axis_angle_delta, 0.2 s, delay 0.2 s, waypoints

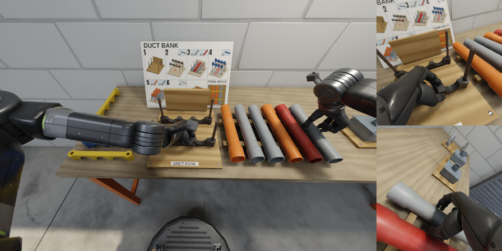R 502 -499 50, 0 7 -100, -1 -100 -7, 49, tips 15 15 124, 23 79 125, 6 79 125, -10 40 66, -22 39 60. L 442 -11 39, -2 -47 -88, -100 2 1, 13, tips 14 -33 125, 20 -61 127, 5 -61 125, -10 -40 66, -21 -39 60. Base. Head 1 39. Camera 170 0 446, 65 1 -76, 1 -100 0

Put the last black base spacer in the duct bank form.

right position: 0.1 0.0 -0.3; rotation: 0.43 -0.35 0.83 0.6; gripper: 4.9; thumb: 0.0 0.1 0.0; index: 0.0 -0.1 0.0; middle: 0.0 -0.1 0.0; little: 0.0 0.1 0.0
left position: 0.0 0.1 -0.4; rotation: 0.75 -0.30 0.59 0.1; gripper: 0.0; thumb: -0.1 -1.1 -0.3; index: 0.0 0.8 -0.2; middle: 0.0 0.5 -0.2; ring: 0.0 0.0 0.0; little: 0.0 0.0 0.0
base: 0.1 -0.1 0.0
head: -0.1 -0.1
